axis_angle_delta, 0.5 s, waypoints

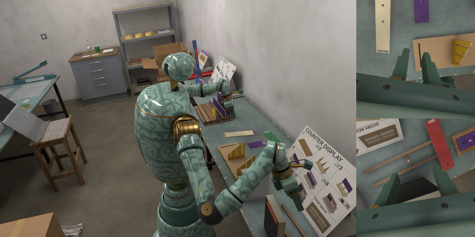R 381 -526 203, 30 -26 -92, -21 -96 21, 60. L 412 157 197, 27 -5 -96, -32 -95 -4, 23. Base. Camera -50 -1082 933, 9 87 -48, 98 -17 -13

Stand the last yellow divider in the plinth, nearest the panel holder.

right position: 0.0 0.0 0.0; rotation: -0.90 0.22 -0.39 0.1
left position: 1.1 17.9 0.2; rotation: 0.45 -0.04 -0.89 31.6
base: 0.0 0.0 0.0
